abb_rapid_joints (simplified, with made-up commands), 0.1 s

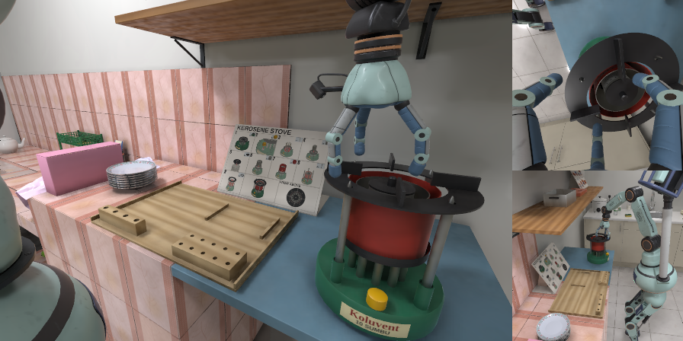R joints 43 20 101 8 47 -7, 373 -346 299, 10 -8 -99, 75 -65 13, 113, tips 0 -65 146, 56 32 147, -56 32 147. Torso joints 288. Base. Camera -50 -365 406, 83 45 -32, 48 -88 1
MoveAbsJ [43.2,19.7,101.4,7.7,46.6,-6.7], v10, fine, tool0;
g_MoveTo 113.3;
Set_thumb [0.0,-64.8,146.4];
Set_index [56.2,32.3,146.9];
Set_middle [-55.8,32.0,147.0];
Set_torso [287.8];
Set_base [0.0,0.0,0.0];

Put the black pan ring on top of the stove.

MoveAbsJ [45.3,15.4,104.8,8.1,48.0,-9.0], v200, fine, tool0;
g_MoveTo 114.0;
Set_thumb [0.0,-65.0,146.4];
Set_index [55.8,32.0,147.0];
Set_middle [-56.2,32.1,147.0];
Set_base [-0.1,0.2,0.0];
